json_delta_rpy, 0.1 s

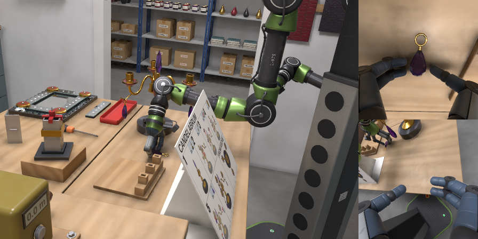R 265 49 138, 24 69 -68, 76 -57 -31, 44, tips 0 -31 129, 12 30 131, -12 30 131. L 268 522 1, 0 0 -100, -65 76 0, 42, tips 0 30 129, 12 -29 131, -12 -29 131. Base. Camera -645 1080 602, 74 -54 -39, -55 -83 9

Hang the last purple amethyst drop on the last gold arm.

{"left": {"position": {"x": 0.4, "y": -0.2, "z": 1.3}, "grip": 0.32, "thumb": {"thumb_x": 0.0, "thumb_y": -2.1, "thumb_z": 0.3}, "index": {"index_x": 0.0, "index_y": 3.1, "index_z": -0.1}, "middle": {"middle_x": 0.0, "middle_y": 3.1, "middle_z": -0.1}}}
